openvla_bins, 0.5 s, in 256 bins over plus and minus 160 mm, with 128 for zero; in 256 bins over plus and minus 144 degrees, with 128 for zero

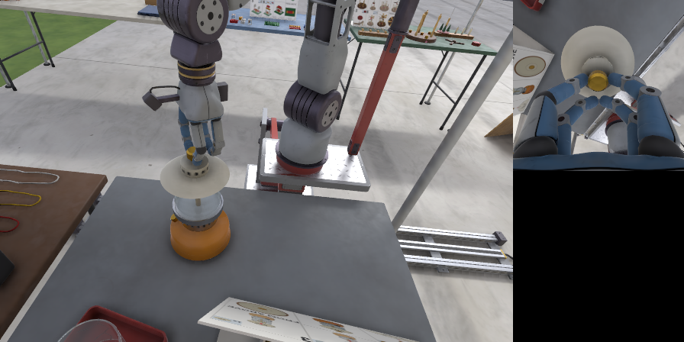R -109 -41 563, -8 75 66, -48 -61 63, 27, tips 19 -21 146, 18 21 146, -18 9 142, -18 -8 142. Base. Camera 623, 8 -75 -66

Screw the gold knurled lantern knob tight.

115 123 131 132 88 92 74 127 125 128 128 130 128 128 139 132 128 116 132 128 128 128
